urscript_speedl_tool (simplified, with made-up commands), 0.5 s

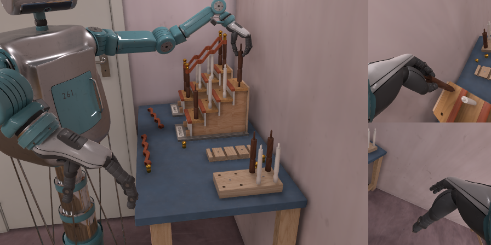R -159 340 441, 6 100 0, 99 -6 -13, 96, tips 15 -12 123, 21 106 124, 4 106 125. L 239 325 1414, 1 100 0, -95 1 32, 14, tips 15 -32 124, 24 -62 125, 7 -61 125. Base. Camera 1597, -2 42 91, 100 4 0

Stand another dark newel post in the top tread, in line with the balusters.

right: speedl(in_tool([0.000, 0.000, 0.000, 0.00, 0.00, 0.00]), a=5)
right: rq_move(0)
right: set_thumb([0.000, 0.000, 0.000])
right: set_index([0.000, 0.000, 0.000])
right: set_middle([0.000, 0.000, 0.000])
left: speedl(in_tool([0.000, 0.000, 0.003, 0.00, 0.00, 0.00]), a=5)
left: rq_move(255)
left: set_thumb([0.000, -0.011, -0.005])
left: set_index([0.000, 0.006, -0.001])
left: set_middle([-0.001, 0.004, -0.003])
set_base([0.000, 0.000, 0.000])
